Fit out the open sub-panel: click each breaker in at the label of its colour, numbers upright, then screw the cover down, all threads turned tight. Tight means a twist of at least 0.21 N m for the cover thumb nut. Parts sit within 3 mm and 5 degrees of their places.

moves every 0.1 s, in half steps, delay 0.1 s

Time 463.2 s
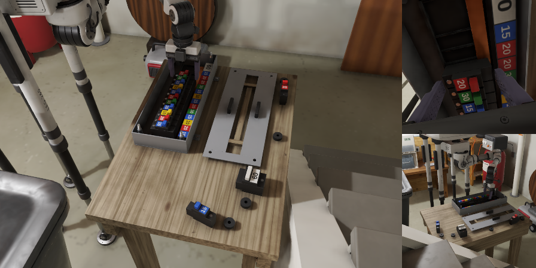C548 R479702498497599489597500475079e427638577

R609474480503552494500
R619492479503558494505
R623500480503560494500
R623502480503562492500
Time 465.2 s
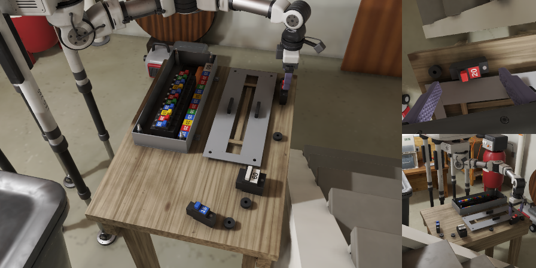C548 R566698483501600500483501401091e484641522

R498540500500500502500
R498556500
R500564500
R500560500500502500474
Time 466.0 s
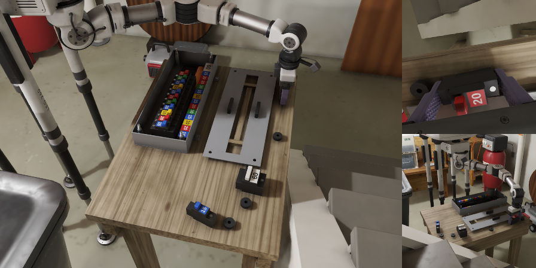C548 R566716483500600500482500402076e484650521

R500500500
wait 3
R500488500
R500474500
R500446500
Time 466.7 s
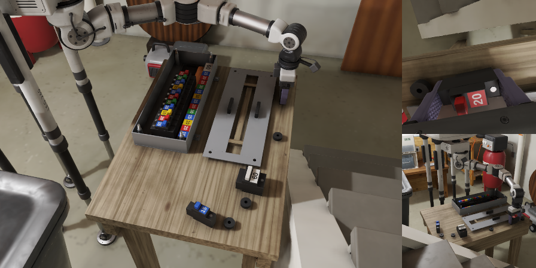C548 R566715483500600500482500402075e484650522

R498424500
R490404503500504500500
R473400507500514500500
R438432517500534500500
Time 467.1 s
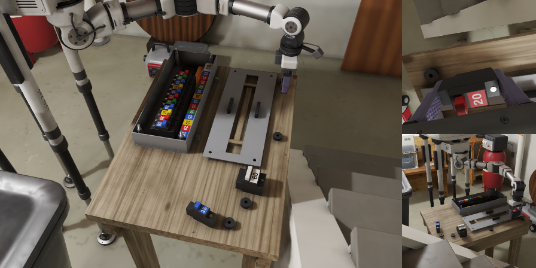C548 R565700483500600500481500402075e484642523

R403472525500554502500e448492599
R386494531500562502500e440502604
R384500531500564502500
R382502529502566502500
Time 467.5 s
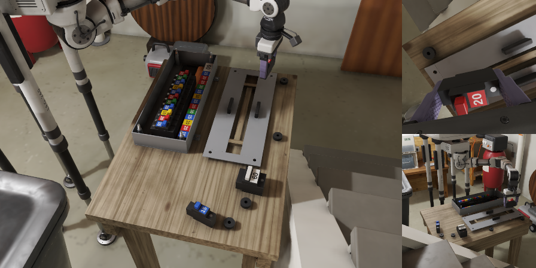C548 R543690489501600500444501417075e470637547

R382502529502566502500
R384504531500564502500
R384502531500564502500
R382502529500566502500
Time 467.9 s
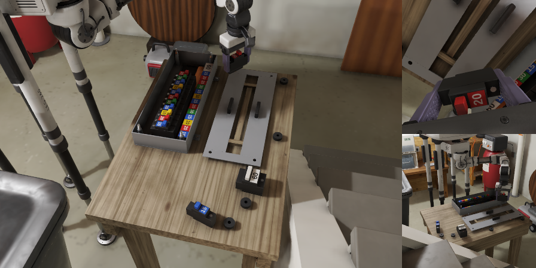C548 R521691495501600501415502448075e458637559

R382502529500566504500e419520555
R386502529500564504500e416522551
R392504528500560502500
R409506524500550502500
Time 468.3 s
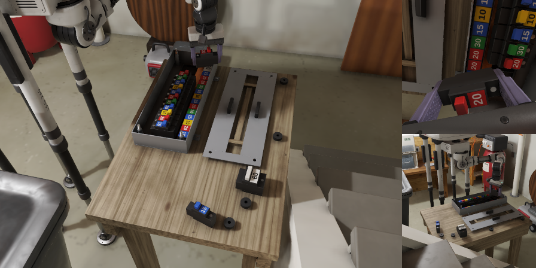C548 R496691502501600501400501494075e440640571

R429508518500540502500
R461516510500524502500
R486522502
R496516500
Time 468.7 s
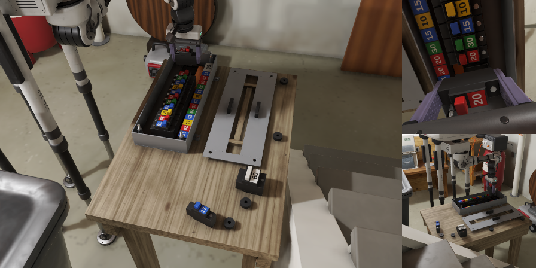C548 R481693506501600501403500524075e427643577

hold
hold
hold
R502512500
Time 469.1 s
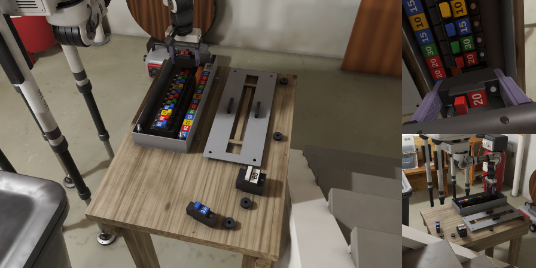C548 R481695506500600501403500524075e427644577

R500526500498500500500
R500542500
R500554500
R500554498
